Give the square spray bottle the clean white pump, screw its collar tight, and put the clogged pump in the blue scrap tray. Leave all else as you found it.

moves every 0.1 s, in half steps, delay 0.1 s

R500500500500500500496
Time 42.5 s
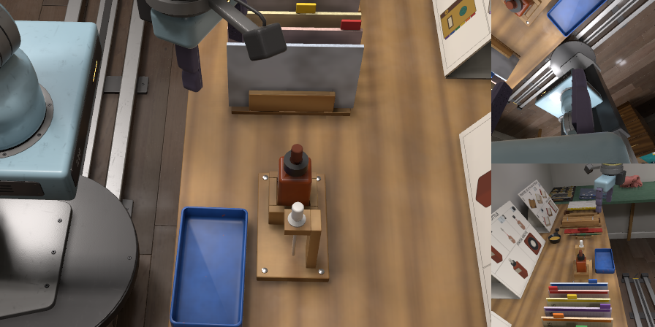C556 R487640367504599487449490414072e421597423

R507508502500502500500
R517522507503506500488
R535544512507512499500
R553568518510518499486
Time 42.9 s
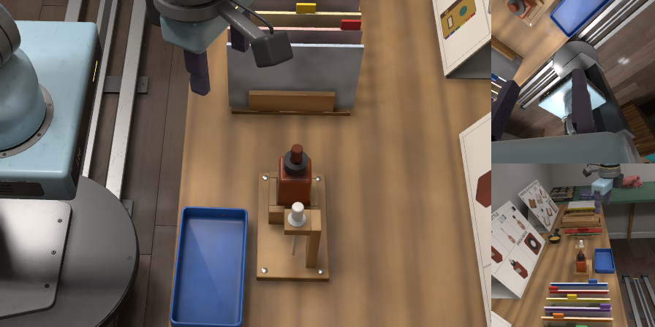C556 R489644368503599488446492416059e422597422

R568586523513522502500
R572592525513524502490
R559584522510524502500
R541572517507524499500
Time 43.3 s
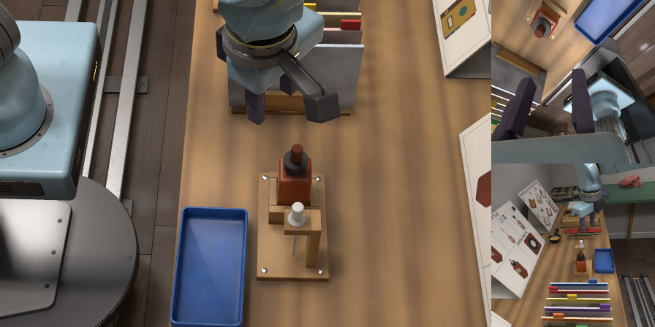C556 R503662373500600497433498426042e434601419

R530564511504522499500
R519556507503520500500e541514517
R510548505503518500500e544514538
R503524503499512498500e528508532
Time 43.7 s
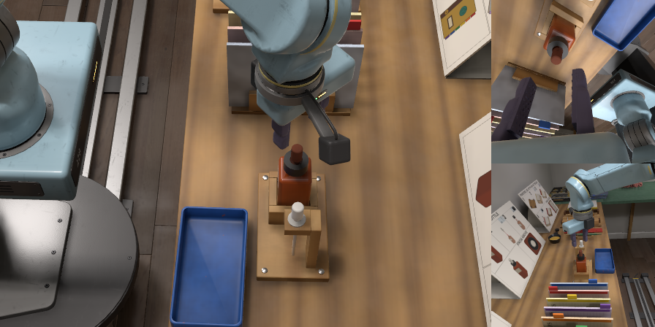C556 R509676375499600500421500438042e444605419

R499508498499506498500e509502513
hold
hold
R500516500
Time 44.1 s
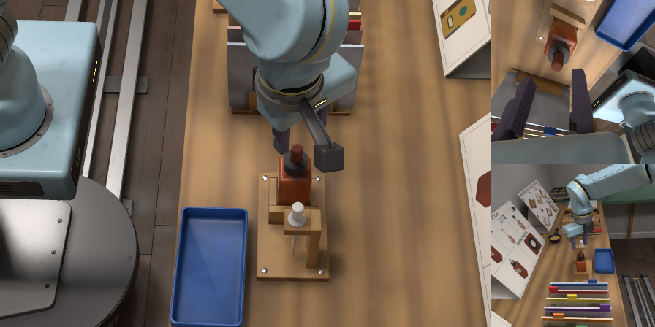C556 R509678375500600500419500442042e447606423

R498534501
R501550502e521510506
R501556502e526514509
R504550505e524514506
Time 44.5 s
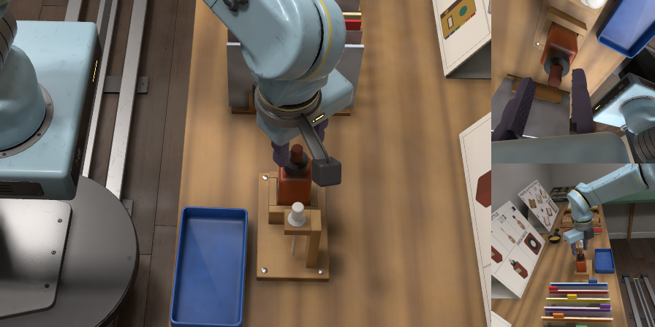C556 R509686375500600500419500442042e450607423

R504530505e517508504
R504514502
hold
R500500500
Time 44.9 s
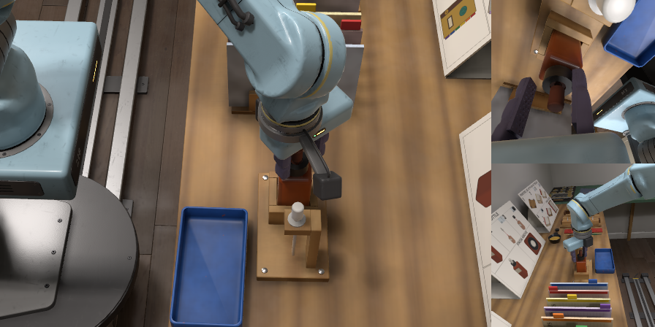C556 R510692376500600500419500442042e454609424

R500498500500500500460
R500500500500500500460
R500500500500500500461
hold
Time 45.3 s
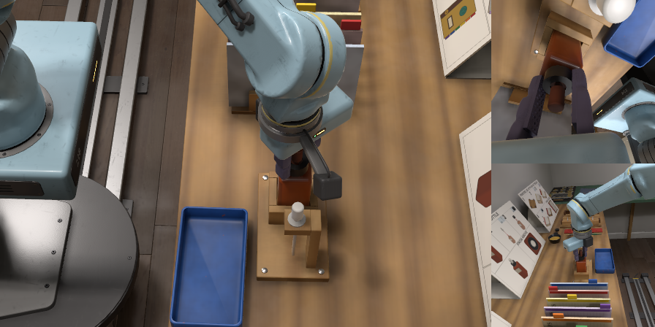C556 R510692376500600500419500442029e454609424

hold
hold
hold
hold
R502500499500476500500e507504505
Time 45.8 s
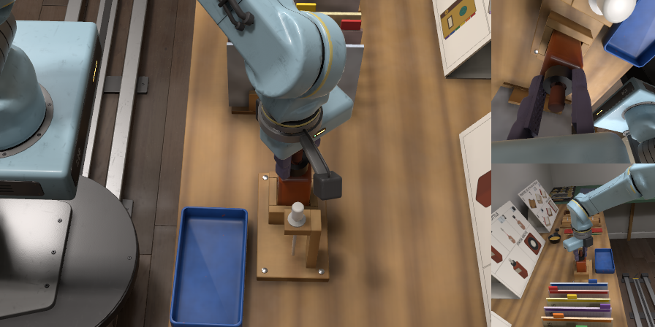C556 R510692376500600500419500442029e454609424

R505500496500448500500
R509500495500422503500
R510500494501404502500
R512500495501398502500
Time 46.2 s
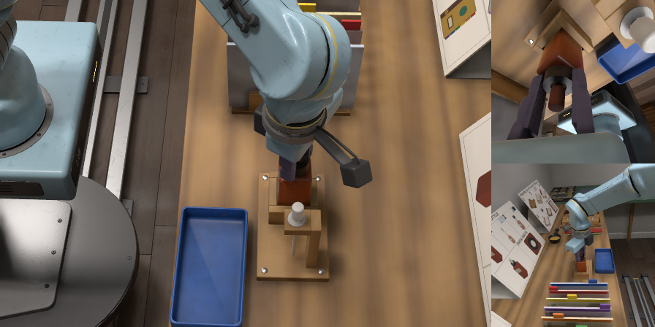C556 R511692375500600500452500412029e454610423

R511502498500396500500
R511502501498394501500
R513502502500396503500
R511502504500396503500
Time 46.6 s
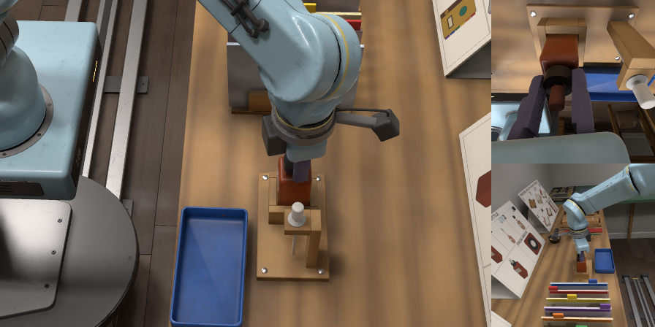C556 R514692375501600500530500405029e453610418

R511502506498394501500
R508502509498394501500
R506502510498396501500
R504502510500394500500
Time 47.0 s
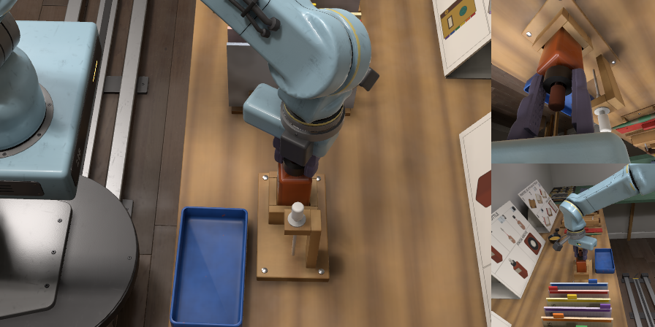C556 R516692377500600500589500455029e452610414

R502502511498392501500
R499502511498394501500
R496502511498394501500e484498479
R494502511500394500500
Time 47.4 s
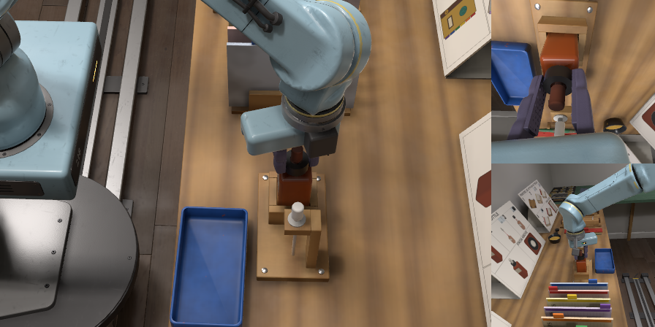C556 R516692379500600500594500533029e449609411

R491502508500394500500
R490502506498392501500
R488502505498394501500
R489502502498396501500
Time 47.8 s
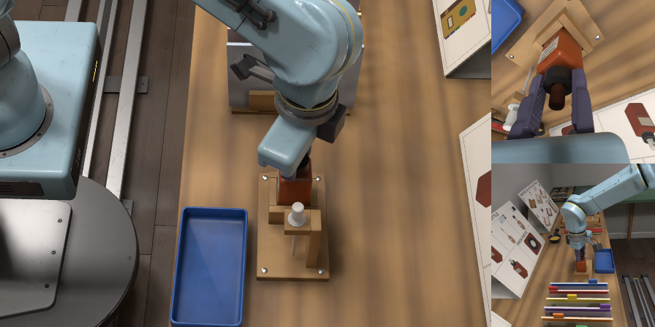C556 R514691382500600501540499592029e445609407

R486502499500396500500
R486502496499394498500
R488502495497394500500
R491502492498398501500
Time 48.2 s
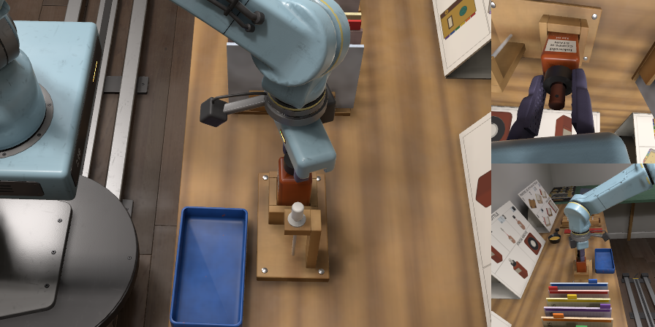C556 R512691382500600501462499592029e441608403

R491502489500398500500
R492502488499398498500e483504472
R494502487499400498500
R497502487499398498500
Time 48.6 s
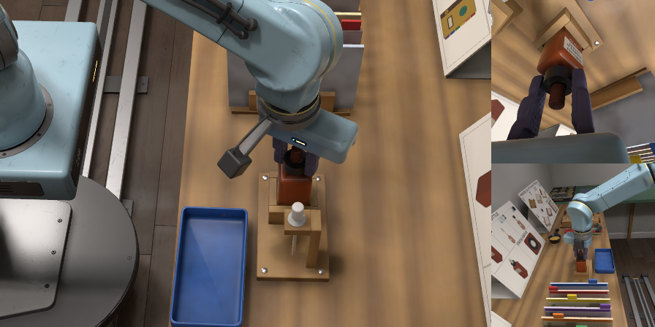C556 R510691380500600501408500540029e438608398

R500502484499396498500
R502502485500394500500
R504502486500396500500
R504502489499412498500e493516461
